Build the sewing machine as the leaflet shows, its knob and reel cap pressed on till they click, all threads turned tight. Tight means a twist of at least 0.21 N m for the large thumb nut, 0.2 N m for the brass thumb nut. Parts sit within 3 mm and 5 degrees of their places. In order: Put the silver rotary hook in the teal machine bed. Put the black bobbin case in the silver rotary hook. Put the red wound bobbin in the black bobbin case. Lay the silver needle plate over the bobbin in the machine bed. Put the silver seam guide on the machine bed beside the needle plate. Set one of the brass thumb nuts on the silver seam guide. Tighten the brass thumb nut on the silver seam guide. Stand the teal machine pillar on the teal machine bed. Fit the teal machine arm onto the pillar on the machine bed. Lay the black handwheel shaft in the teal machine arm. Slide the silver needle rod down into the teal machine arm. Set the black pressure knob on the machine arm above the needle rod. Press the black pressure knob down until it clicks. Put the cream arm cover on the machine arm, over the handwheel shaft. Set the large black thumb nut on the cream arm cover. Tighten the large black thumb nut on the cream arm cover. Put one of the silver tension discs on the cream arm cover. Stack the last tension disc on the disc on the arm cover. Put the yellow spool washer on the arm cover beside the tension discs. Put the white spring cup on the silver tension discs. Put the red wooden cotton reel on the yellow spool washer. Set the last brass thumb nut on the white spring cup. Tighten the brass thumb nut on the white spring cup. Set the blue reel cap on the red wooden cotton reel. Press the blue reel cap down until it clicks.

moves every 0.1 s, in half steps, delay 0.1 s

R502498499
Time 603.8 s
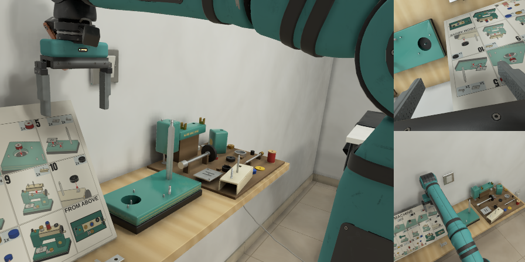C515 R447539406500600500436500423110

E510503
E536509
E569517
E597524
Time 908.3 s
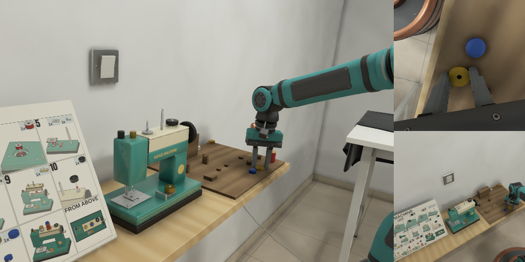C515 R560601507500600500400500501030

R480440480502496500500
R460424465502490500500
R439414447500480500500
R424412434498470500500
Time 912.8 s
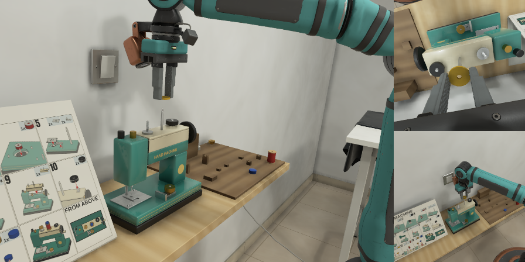C515 R484538444500600500444500417030

R504524499
R504520499
R503516501
R503514501
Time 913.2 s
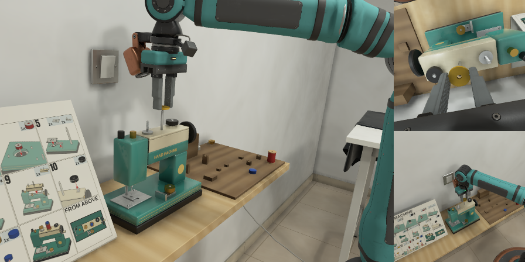C515 R484542444500600500444500417030

hold
hold
hold
hold
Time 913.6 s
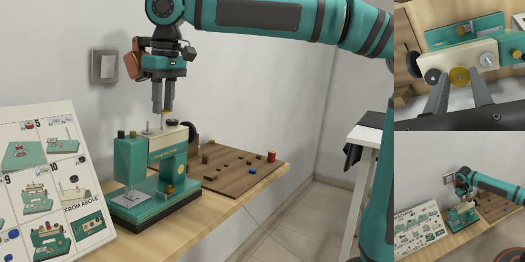C515 R484545444500600500444500417030

R503514501
R503530501
R503544501
R503548501
R504542499
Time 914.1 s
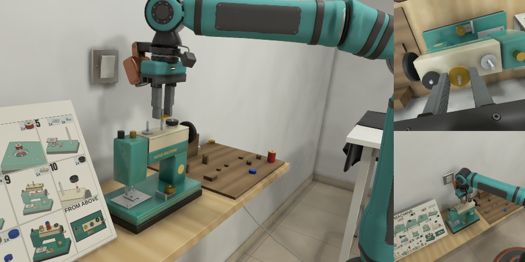C515 R484549444500600500444500417030

R503532501
R503520501
R503508501
hold
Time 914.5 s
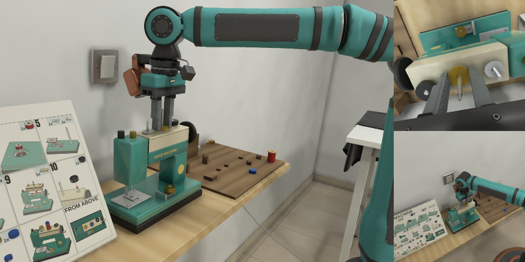C515 R484555444500600500444500417030

hold
R503498501500500500510
R503498501499500498508
hold
